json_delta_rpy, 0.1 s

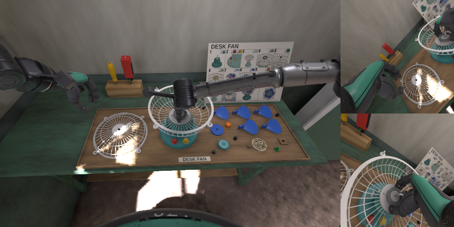R 469 -40 978, 0 0 -100, 98 -18 0, 54, tips 15 12 125, 24 82 125, 6 81 125, -9 40 59, -22 40 53. L 410 253 1090, 0 0 -100, -98 22 0, 23, tips 15 -28 124, 24 -66 125, 7 -65 126, -10 -40 66, -21 -39 60. Base. Head 0 49. Camera 87 0 1426, 64 0 -77, 0 -100 0

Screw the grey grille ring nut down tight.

{"right": {"position": {"x": 0.6, "y": 0.4, "z": -0.4}, "rotation": {"roll": -0.1, "pitch": -0.3, "yaw": 11.6}, "grip": 0.61, "thumb": {"thumb_x": -0.4, "thumb_y": -2.2, "thumb_z": 0.0}, "ring": {"ring_x": 0.1, "ring_y": 0.0, "ring_z": 1.0}, "little": {"little_x": -0.2, "little_y": -1.0, "little_z": 0.8}}, "left": {"grip": 0.23}}
